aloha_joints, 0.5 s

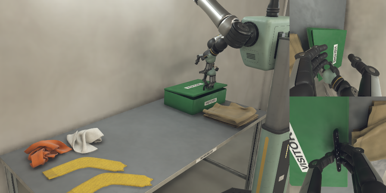R joints 94 10 -122 86 -59 7 -23, 526 -47 177, -2 0 -100, -98 -17 2, 0, tips 0 -8 144, 23 2 145, 0 6 146, -23 2 145. L joints 125 3 -127 139 -73 -27 52, 468 108 353, 64 10 -76, 75 15 65, 55, tips 0 37 145, 23 -35 146, 0 -35 146, -23 -35 147. Torso joints 906. Base. Camera -944 1444 814, 80 -50 -34, -53 -85 2
[2.179, 0.059, -2.213, 2.422, -1.265, -0.470, 0.902, 0.43, 0.000, 0.037, 0.145, 0.023, -0.035, 0.146, 0.000, -0.035, 0.146, -0.023, -0.035, 0.147, 1.641, 0.172, -2.126, 1.502, -1.036, 0.117, -0.406, 0.00, 0.000, -0.008, 0.144, 0.023, 0.002, 0.145, 0.000, 0.006, 0.146, -0.023, 0.002, 0.145, 0.906, 0.000, 0.000, 0.000]

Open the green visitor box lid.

[2.179, 0.058, -2.213, 2.424, -1.266, -0.471, 0.904, 0.44, 0.000, 0.038, 0.145, 0.023, -0.035, 0.146, 0.000, -0.035, 0.146, -0.023, -0.035, 0.147, 1.661, 0.166, -2.113, 1.486, -1.063, 0.164, -0.417, 0.00, 0.000, 0.002, 0.139, 0.023, -0.002, 0.144, 0.000, 0.001, 0.144, -0.023, -0.001, 0.143, 0.906, 0.000, 0.000, 0.000]
